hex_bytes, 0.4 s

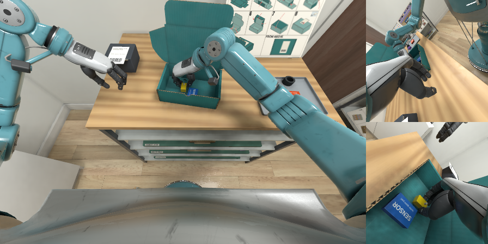R 3 407 398, 4 98 20, -98 0 18, 15, tips 15 30 124, 22 61 125, 4 60 125. L -232 321 309, 0 100 9, -100 0 1, 29, tips 15 -25 125, 21 -69 125, 4 -69 125. Base. Head 0 62. Camera 433, 0 88 47, 100 0 0

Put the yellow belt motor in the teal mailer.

80B7FC828800800800FF47F47BC82180383580E80181F813800800800800800800B25800800800800800800800800800800800800800800
